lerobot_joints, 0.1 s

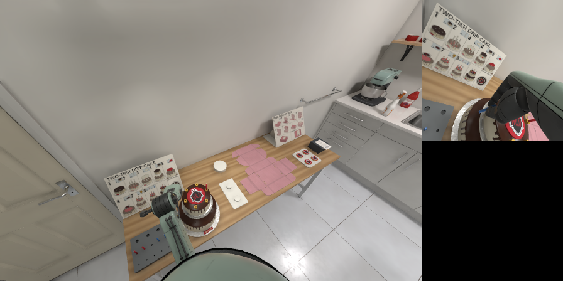R joints -45 -2 123 -17 -88 16, 428 285 1045, 2 -9 -100, 92 39 -2, 0, tips 19 46 149, 22 68 151, 8 52 82, -13 50 73. Torso joints 829. Base. Head 13 42. Camera 111 19 1816, 72 17 -67, 22 -97 0
{"j1.pos": -45.2, "j2.pos": -1.6, "j3.pos": 122.5, "j4.pos": -16.8, "j5.pos": -88.3, "j6.pos": 16.1, "grip.pos": 0, "thumb_x.pos": 19.4, "thumb_y.pos": 46.4, "thumb_z.pos": 149.0, "index_x.pos": 21.7, "index_y.pos": 68.0, "index_z.pos": 150.9, "middle_x.pos": 8.3, "middle_y.pos": 52.2, "middle_z.pos": 81.7, "ring_x.pos": -13.3, "ring_y.pos": 49.5, "ring_z.pos": 73.2, "t1.pos": 828.8, "forward.pos": 0.0, "left.pos": 0.0, "turn_left.pos": 0.0, "pan.pos": 12.9, "tilt.pos": 42.0}

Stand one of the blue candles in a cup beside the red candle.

{"j1.pos": -36.0, "j2.pos": 1.4, "j3.pos": 125.0, "j4.pos": -8.4, "j5.pos": -89.4, "j6.pos": 2.7, "grip.pos": 0, "thumb_x.pos": 19.5, "thumb_y.pos": 52.5, "thumb_z.pos": 147.9, "index_x.pos": 22.5, "index_y.pos": 62.4, "index_z.pos": 148.8, "middle_x.pos": 8.3, "middle_y.pos": 52.2, "middle_z.pos": 81.5, "ring_x.pos": -13.3, "ring_y.pos": 49.6, "ring_z.pos": 73.1, "t1.pos": 828.8, "forward.pos": -0.2, "left.pos": 0.0, "turn_left.pos": 0.0, "pan.pos": 12.8, "tilt.pos": 42.1}
